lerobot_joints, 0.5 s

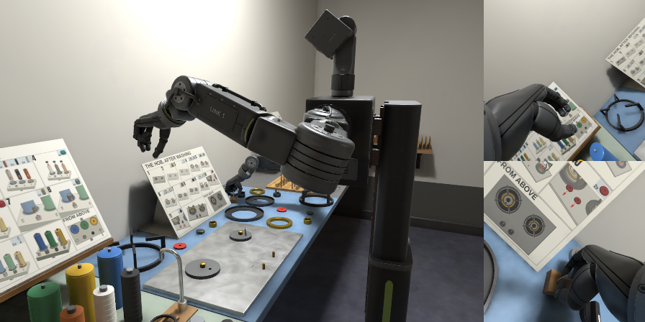R joints 23 48 -24 73 50 -47 2, 568 -428 28, 0 0 -100, 100 1 0, 0, tips 15 29 90, 16 45 92, 5 37 59, -8 34 53, -18 33 48. L joints 98 103 -78 125 91 -51 11, 440 379 400, 34 -9 -94, -91 24 -35, 22, tips 13 -22 104, 20 -56 105, 5 -56 105, -8 -34 55, -18 -33 50. Torso joints 779. Base. Camera -61 1082 555, 35 -91 -21, -93 -36 0
{"right_j1.pos": 23.4, "right_j2.pos": 47.6, "right_j3.pos": -23.8, "right_j4.pos": 72.6, "right_j5.pos": 50.1, "right_j6.pos": -46.9, "right_j7.pos": 2.5, "right_grip.pos": 0, "right_thumb_x.pos": 14.5, "right_thumb_y.pos": 28.7, "right_thumb_z.pos": 90.0, "right_index_x.pos": 16.0, "right_index_y.pos": 45.2, "right_index_z.pos": 91.8, "right_middle_x.pos": 5.3, "right_middle_y.pos": 36.7, "right_middle_z.pos": 59.0, "right_ring_x.pos": -7.9, "right_ring_y.pos": 34.2, "right_ring_z.pos": 53.0, "right_little_x.pos": -17.7, "right_little_y.pos": 33.1, "right_little_z.pos": 47.9, "left_j1.pos": 98.5, "left_j2.pos": 102.8, "left_j3.pos": -77.9, "left_j4.pos": 125.3, "left_j5.pos": 90.6, "left_j6.pos": -50.8, "left_j7.pos": 10.9, "left_grip.pos": 27, "left_thumb_x.pos": 12.6, "left_thumb_y.pos": -22.1, "left_thumb_z.pos": 104.4, "left_index_x.pos": 19.7, "left_index_y.pos": -56.4, "left_index_z.pos": 105.4, "left_middle_x.pos": 5.2, "left_middle_y.pos": -56.3, "left_middle_z.pos": 105.4, "left_ring_x.pos": -8.5, "left_ring_y.pos": -33.6, "left_ring_z.pos": 55.0, "left_little_x.pos": -18.1, "left_little_y.pos": -32.9, "left_little_z.pos": 49.6, "t1.pos": 779.0, "forward.pos": 0.0, "left.pos": 0.0, "turn_left.pos": 0.0}

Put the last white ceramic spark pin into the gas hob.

{"right_j1.pos": 24.0, "right_j2.pos": 50.9, "right_j3.pos": -22.4, "right_j4.pos": 78.4, "right_j5.pos": 50.9, "right_j6.pos": -52.1, "right_j7.pos": 5.2, "right_grip.pos": 0, "right_thumb_x.pos": 15.5, "right_thumb_y.pos": 32.5, "right_thumb_z.pos": 89.0, "right_index_x.pos": 16.6, "right_index_y.pos": 41.7, "right_index_z.pos": 89.9, "right_middle_x.pos": 5.4, "right_middle_y.pos": 36.8, "right_middle_z.pos": 55.1, "right_ring_x.pos": -8.9, "right_ring_y.pos": 34.2, "right_ring_z.pos": 50.6, "right_little_x.pos": -17.8, "right_little_y.pos": 34.1, "right_little_z.pos": 44.7, "left_j1.pos": 98.5, "left_j2.pos": 102.8, "left_j3.pos": -78.0, "left_j4.pos": 125.2, "left_j5.pos": 90.5, "left_j6.pos": -50.8, "left_j7.pos": 11.0, "left_grip.pos": 27, "left_thumb_x.pos": 12.8, "left_thumb_y.pos": -22.3, "left_thumb_z.pos": 104.4, "left_index_x.pos": 19.7, "left_index_y.pos": -56.3, "left_index_z.pos": 105.4, "left_middle_x.pos": 5.5, "left_middle_y.pos": -56.6, "left_middle_z.pos": 104.7, "left_ring_x.pos": -8.5, "left_ring_y.pos": -33.6, "left_ring_z.pos": 54.7, "left_little_x.pos": -17.9, "left_little_y.pos": -32.9, "left_little_z.pos": 49.7, "t1.pos": 779.0, "forward.pos": -0.1, "left.pos": -0.1, "turn_left.pos": 0.0}
